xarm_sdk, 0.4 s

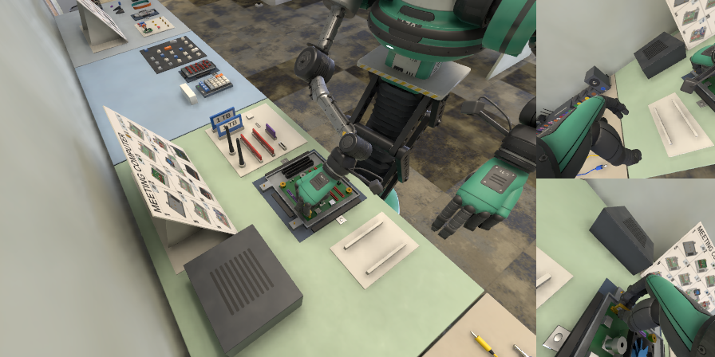R 512 56 38, 5 -16 -99, 99 -15 8, 0, tips 15 38 124, 23 53 125, 6 52 124, -10 43 56, -22 41 51. L 413 328 212, 0 -1 -100, -100 1 0, 68, tips 15 -5 125, 23 -88 126, 6 -89 126, -10 -40 66, -21 -39 59. Base. Camera 846 295 703, -39 -47 -79, -72 69 -5
right.set_servo_cartesian([511.7, 56.2, 38.1, 175.6, 8.8, 80.8])
right.set_gripper_position(0)
right.move_thumb(14.5, 38.3, 123.7)
right.move_index(23.3, 53.2, 125.0)
right.move_middle(6.0, 51.9, 124.3)
right.move_ring(-10.4, 43.0, 55.9)
right.move_little(-21.8, 41.5, 51.3)
left.set_servo_cartesian([412.7, 328.1, 212.4, -179.7, -0.4, -90.7])
left.set_gripper_position(605)
left.move_thumb(15.5, -5.2, 124.6)
left.move_index(23.4, -88.2, 125.6)
left.move_middle(6.4, -88.8, 125.7)
left.move_ring(-9.8, -40.2, 66.1)
left.move_little(-20.9, -38.8, 59.4)
base.move(0.0, 0.0, 0.0)

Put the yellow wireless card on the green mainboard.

right.set_servo_cartesian([512.7, 57.5, 36.3, 175.1, 2.8, 80.7])
right.move_thumb(17.9, 78.4, 99.7)
right.move_index(18.7, 31.8, 113.8)
right.move_middle(3.9, 29.8, 108.6)
right.move_ring(-10.6, 43.3, 55.6)
right.move_little(-21.2, 41.1, 51.8)
left.set_servo_cartesian([412.9, 328.6, 212.2, -179.7, -0.4, -90.7])
left.set_gripper_position(604)
left.move_thumb(15.4, -5.0, 124.6)
left.move_index(23.4, -88.4, 125.6)
left.move_middle(6.4, -89.0, 125.8)
left.move_ring(-9.9, -40.2, 66.2)
left.move_little(-21.0, -38.9, 58.9)
base.move(0.0, 0.1, 0.0)
